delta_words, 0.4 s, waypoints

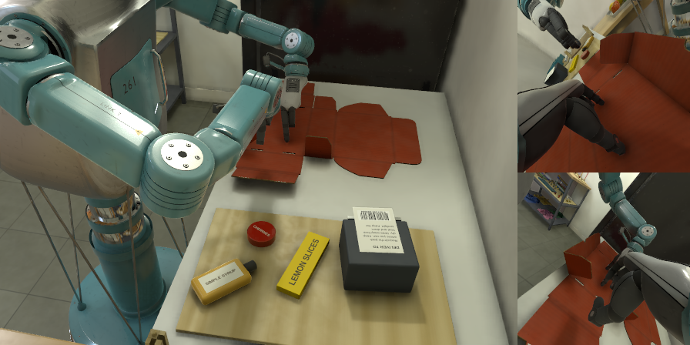R 7 574 864, 2 99 14, 16 -14 98, 25, tips 16 19 106, 16 75 107, 6 43 74. L 76 659 1012, 1 100 -2, 12 2 99, 58, tips 13 5 125, 15 -93 127, 6 -44 67. Base. Camera 675, 0 63 78, 100 1 0

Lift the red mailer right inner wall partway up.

R left 9 up 5 near 64 tipaway 0 open 1t500500500i500500500m500500500 L left 3 down 15 away 2 tipleft 1 close 4t502496501i501499500m500500497
